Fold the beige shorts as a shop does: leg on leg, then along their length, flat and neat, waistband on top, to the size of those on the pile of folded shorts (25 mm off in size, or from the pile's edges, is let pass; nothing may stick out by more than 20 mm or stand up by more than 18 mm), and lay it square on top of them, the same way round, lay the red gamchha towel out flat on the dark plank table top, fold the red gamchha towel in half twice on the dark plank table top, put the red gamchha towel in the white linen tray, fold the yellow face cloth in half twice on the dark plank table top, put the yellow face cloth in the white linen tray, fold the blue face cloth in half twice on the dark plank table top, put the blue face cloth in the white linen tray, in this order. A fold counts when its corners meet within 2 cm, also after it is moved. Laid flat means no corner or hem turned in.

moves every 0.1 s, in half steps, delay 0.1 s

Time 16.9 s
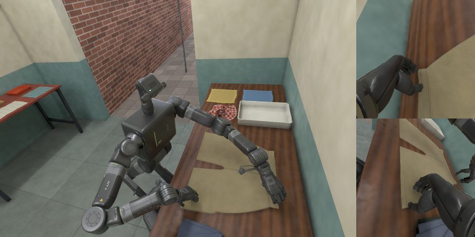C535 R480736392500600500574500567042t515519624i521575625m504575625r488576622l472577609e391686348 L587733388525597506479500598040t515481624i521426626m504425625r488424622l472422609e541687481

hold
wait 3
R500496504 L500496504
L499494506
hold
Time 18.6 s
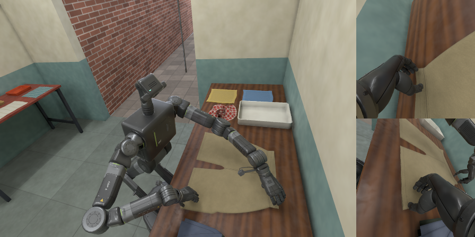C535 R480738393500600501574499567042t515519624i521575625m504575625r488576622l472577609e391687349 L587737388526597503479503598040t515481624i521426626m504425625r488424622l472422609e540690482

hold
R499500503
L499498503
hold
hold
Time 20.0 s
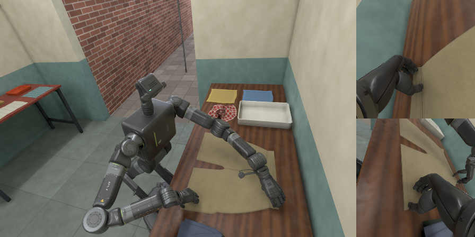C535 R480741393501600502575498566042t515519624i521575625m504575625r488576622l472577609e391688349 L588741388526597502479504598040t515481624i521426626m504425625r488424622l472422609e539692482

Rt499501500i500499500 L502506503
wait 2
Lt500500501
R498504501 Li501499500
Rm500500501
hold
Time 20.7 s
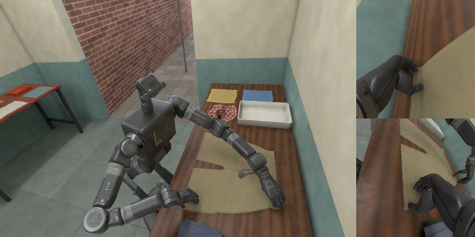C535 R480741393501600501575498566041t515519624i521575625m504575625r488576622l472577609e391688349 L588741388526597502479504598040t515481625i521426626m504425625r488424622l472422609e539692481

R501504502
Rt500503500i500498500m500499500r500495500l500496500 Lt500498500i500501500m500502500r500502500l500502500
R502504503t501509498i500495499m500497499r500493500l500494500 L502508506
R503504505t501519496i500490498m500495498 Lm499500500r500505500l500504500
R505504504t502527492i499486497m500492498l500497500 L501506509t501488498i499506499m500502499r500506500l500506500
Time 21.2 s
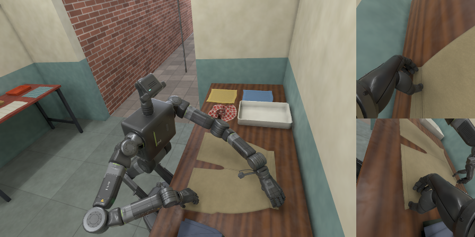C535 R480741393501600501575498566034t515524623i521572625m504573625r488570622l472573609e391688349 L588741388526597502479504598039t515480625i521426625m504427625r488426622l472424609e539692481

R505502504t503526491i499484496m501491498r500498500l500497500 L502506511t502477494i499512497m500505498
R502502503t502515495i500488497m500493499r500496500l500496500 L501506509t503467489i499517496m500509498r500503500
R502502503t500504500i500493499m500495500r500494500l500495500 L500506507t503471489i500515496m500509498r500503500l500503500
R500502504t499497503i500496500r500495500l500495500 Lt501486495i500510498r500504500l500504500
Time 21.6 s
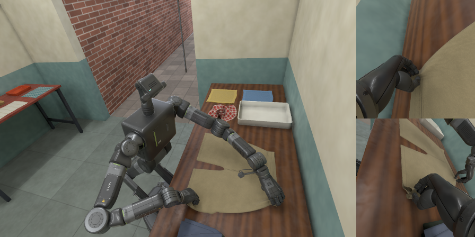C535 R481742394501600502575498566000t517547617i521561623m504564623r488566622l472568609e392689349 L588742389526597502479504598004t517455618i520439623m504434623r488432622l472430609e539692483

R502504506t499495503i500497500m500498501r500495500l500495500 L498504508t501494499m500504500r500505500l500505500
Rt499494503i500499500r500496500l500496500 L498504508t500498500i500506499r500505500l500505500
R503504505t500494503i500500501m500500501 L501506509500500500500t500499500r500504500l500505500
Rt500492503i500502501m500502501r500501500l500501500 L501506509t499503502i500505500m500502501r500503500
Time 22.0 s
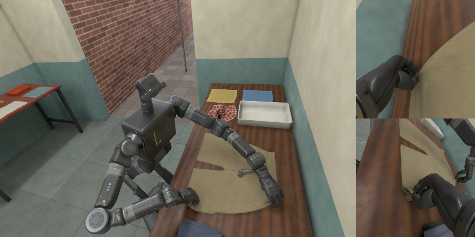C535 R482742394501600502575498566003t516542620i520559623m504561623r488560622l472562609e393689349 L587742390526596501479505598000t517453619i521439624m504437624r488438622l472436609e540693484

R503504505t499491503i501505502m500503502 L501508509r500502500
Rt500497502i500503501m500501501r500499500l501499500 L500508512m500502500r500502500l500502500
R503504505t500505499i500499500m500499500 Lt501496499i500506498m500503499r500503500l500502500
R503504505t501513496i500495499m500497500l500498500 L500508512t501497499l500502500
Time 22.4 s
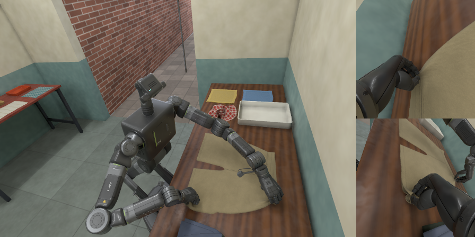C535 R482742395501600502575498566008t516538623i521560624m504562624r488560622l472562609e393690349 L587741390527596500479505598001t516456620i521441624m504439624r488441622l472439609e540693485

R503504505t502520491i500490496m500494498r500498500l500498500 Lt501491497i500509498m500504499
R503504505i500491497l500498500 L500510512t501490496i500509497
Rt503521490i499488496m500494498r500498500 Lt502482491i499514495m500506498r500501500l500501500
R503502505t503522488i499487495 L500510512r500502500l500502500
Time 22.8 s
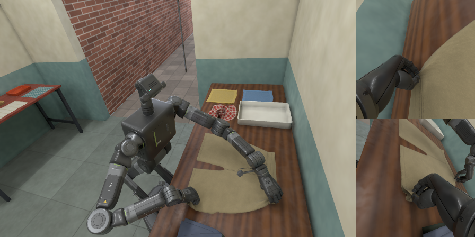C535 R483742395501600502575498566000t516543621i521558624m504559623r488558622l472560609e394691349 L587741391527596500479506598000t516455620i521441624m504442624r488443622l472441609e540694486

R503504505t504524488i499486495m501494498l500499500 L500508512t503480490i499516494m501506498
R503504505m501493498r500499500l500498500 Lt504479489i500517493
L501510509i500518493l501501500
Rt504525487i500485494r500498500 Lt504478489m500506498r500501500l501501500
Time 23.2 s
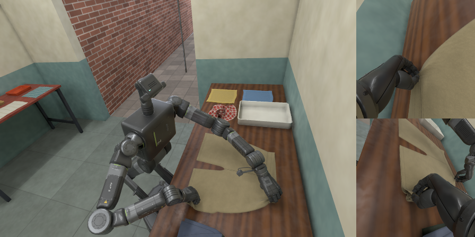C535 R484742396501600502575498566000t515544621i520558624m504558624r488557622l472558609e395691349 L587741392527596500479505598000t516454620i520440625m505443624r488445622l472443609e541694487

Ri500484494m500493497l500499500 Ll500501500
Lt503478488i500519493m500507497r500502500l500501500
Rm500492497 Ll500501500
R499504503t504526487 L502510506t503478488l500501500
Rl500499500 Li498520492m500507497l500501500
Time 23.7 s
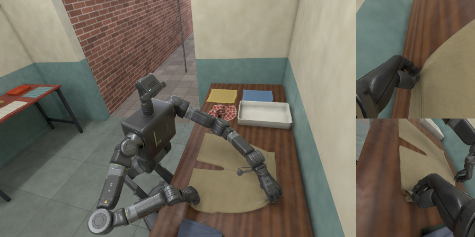C535 R484742396501600502575498566000t516544622i521558624m504558624r488555622l472557609e395691349 L587741392527596500479506598000t517453621i523441625m504444624r488447622l472444609e541694487

Rr500499500
Rt504526486i499483493 L497510507t502477487m500507497l500501500
Lr500501500
hold
R499504503 Lm501507497
hold
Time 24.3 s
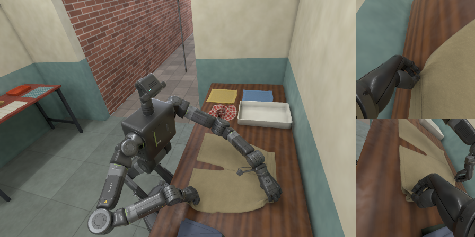C535 R484742396501600502575498566000t516544622i522558625m504558625r488554622l472556609e395691349 L587741392527596500479506598000t517453621i525443625m504445624r488448622l472446609e541694487

R500502504m501491496
R502494506 L500506507
R501482509 L499498510
R502464515 L500488512
R505450518 L500476512l500501500
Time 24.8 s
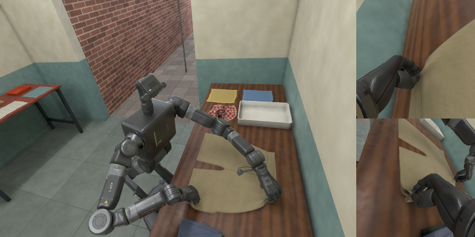C535 R484740397501600502575498566000t516544622i522558625m505558625r488554622l472556609e395691349 L587741393526597501479505598000t517453621i525443625m504446624r488448622l472446609e541694488

R505444523 L502468511
R503446524 L500468512t502476487
R504452526 L502472511
R508456528 L501474509
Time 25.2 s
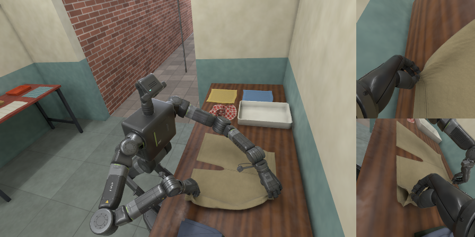C535 R485730401501600501575498566000t516544622i522558625m505558625r488554622l472556609e399690348 L588736394526596501479504598000t517453621i526443625m504446624r488448622l472447609e543692490

R509458530498498501500 L502476511r500501500
R509458532 L503476512498500501500i494519492
R511460536497498499500 L503478512
R512462537496500500500 L503478512498500501500m500507497
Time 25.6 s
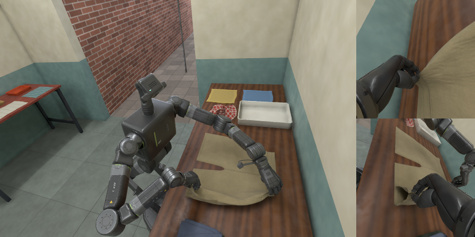C535 R487722406500600501574499567000t516544622i522558625m505558625r488554622l472556609e405690347 L588731396526597501479505598000t515453621i523442625m504446624r488449622l472447609e544691492

R511462540494498502500 L501478513497502502500i498520492
R512464542495498503500 L504478514t505476487
R512466545495498503500 L505480516497500502500l500501500
R514466548492498503500 L503480512495500503500i500521491r500501500
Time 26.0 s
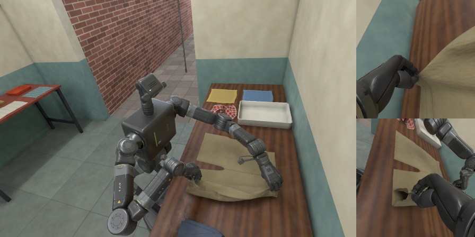C535 R489715413499600497574502568000t516544622i522558625m505558625r488554622l472556609e417691348 L589727398525597499480506598000t513453621i520442626m503446624r488449622l472447609e545690494

R513468551492498503500 L502482515495500503500t506475486
R515470554490498504500 L504484517495500503500
R515472554490498504500 L504484517495500503500
R515474554490496504500 L502486515495500503500
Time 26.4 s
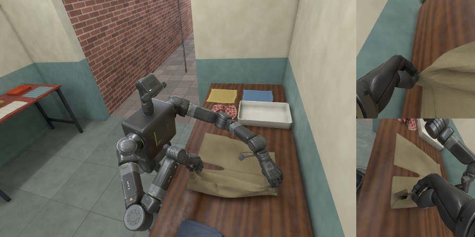C535 R492709423497600492573508568000t516544622i522558625m505558625r488554622l472556609e434690350 L590724400523597496479509597000t513453621i519442626m503445624r488450622l472447609e546690497

R513480546492498503500 L503490512498500504500
R511486536494498502500 L502492511497500502500
R506492520
hold
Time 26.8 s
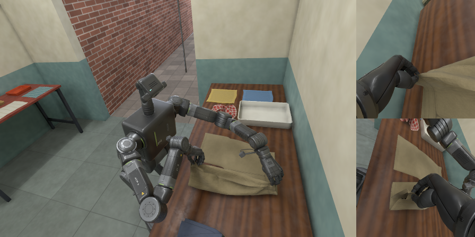C535 R495706431496599486571513569000t516544622i522558625m505558625r488554622l472556609e449686355 L590723403521598493479511597000t513453621i519442626m503445624r488450622l472447609e547690500

hold
hold
hold
hold
R496498500
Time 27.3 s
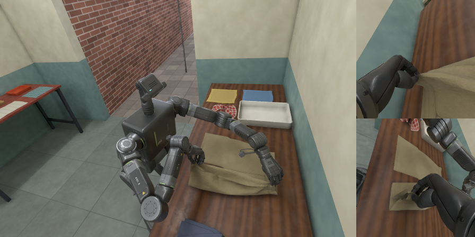C535 R495705431496599487571512569000t516544622i522558625m505558625r488554622l472556609e450686356 L590723403521598493479511597000t513453621i519442626m503445624r488450622l472447609e547690500

L497498499
hold
R498500501
hold
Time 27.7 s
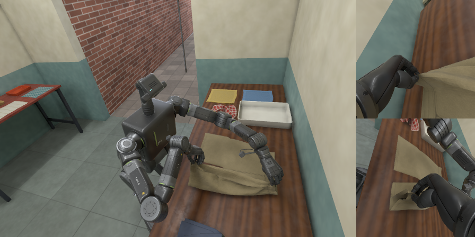C535 R495705431496599487571512569000t516544622i522558625m505558625r488554622l472556609e450686356 L590723402521598493479511597000t513453621i519442626m503445624r488450622l472447609e547690500

hold
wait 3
B500501500
B498507500
B495519500
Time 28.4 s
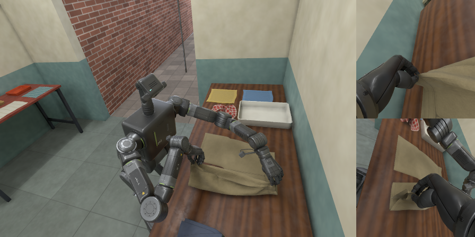C535 R495706431496599487571512569000t516544622i522558625m505558625r488554622l472556609e450686356 L590723402521598493479511597000t513453621i519442626m503445624r488450622l472447609e547690500

B492534500
R502496515498500501500 B489545500
B486554500
B485558499
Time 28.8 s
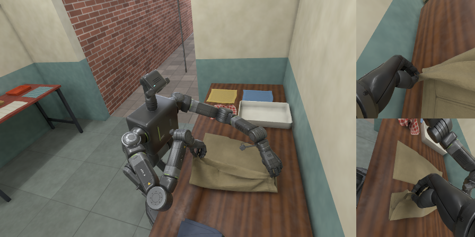C535 R500706446496599487571512569000t516544622i522558625m505558625r488554622l472556609e455686369 L595723418521598493479511597000t513453621i519442626m503445624r488450622l472447609e551690513

B485560499
R498498497 B486555500
B487550500
B490540500
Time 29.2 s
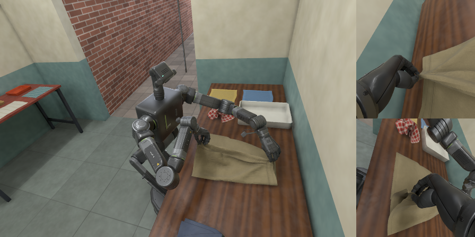C535 R508705471495599486571513569000t516544622i522558625m505558625r488554622l472556609e462686393 L603723442521598493479511597000t513453621i519442626m503445624r488450622l472447609e559690537

B493529500
B496514500
hold
hold
